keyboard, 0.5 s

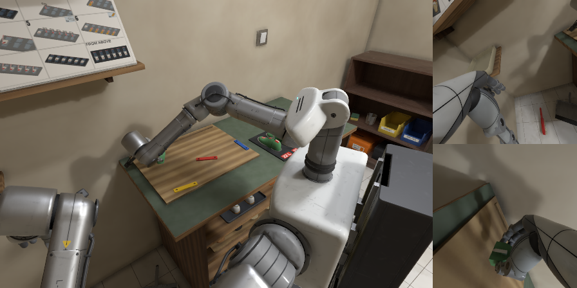R -287 687 929, 49 81 33, -57 1 82, 35, tips 14 24 134, 26 77 135, 7 75 135, -11 47 60. L -396 512 351, 0 100 0, 84 0 -54, 104, tips 9 10 133, 25 -112 135, 7 -113 135, -11 -113 131. Base. Camera 761, -1 56 83, 100 3 0

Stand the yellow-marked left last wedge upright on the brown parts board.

R> f9 i1 l1 x15 thumb -2 0 1
